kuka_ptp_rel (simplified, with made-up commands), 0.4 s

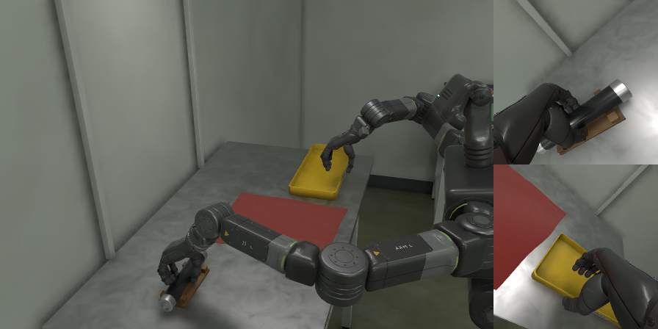R joints 117 70 -86 132 -106 84 -116, 440 -252 88, 0 0 -100, 100 -2 0, 52, tips 15 13 124, 21 80 126, 4 80 125, -12 81 122, -28 83 109. L joints 101 42 -84 59 75 -61 18, 718 349 29, 1 1 -100, -100 0 -1, 34, tips 16 -21 125, 21 -70 126, 4 -70 125, -13 -69 122, -28 -68 109. Torso joints 175. Base. Camera 215 1193 793, 32 -84 -43, -94 -34 -4

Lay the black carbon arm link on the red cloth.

R: PTP_REL {A1 0.10, A2 0.04, A3 0.05, A4 0.06, A5 0.09, A6 0.06, A7 0.00}
R: GRIP(52.0)
L: PTP_REL {A1 2.12, A2 -0.17, A3 0.27, A4 0.02, A5 0.52, A6 -2.22, A7 -0.22}
L: GRIP(17.4)
L: SET_thumb({thumb_x 0.8, thumb_y -14.7, thumb_z -5.8})
L: SET_index({index_x -1.1, index_y 9.9, index_z -3.5})
L: SET_middle({middle_x -0.1, middle_y 6.6, middle_z -2.2})
L: SET_ring({ring_x -0.1, ring_y 1.8, ring_z -0.2})
L: SET_little({little_x -0.1, little_y 2.9, little_z 0.0})
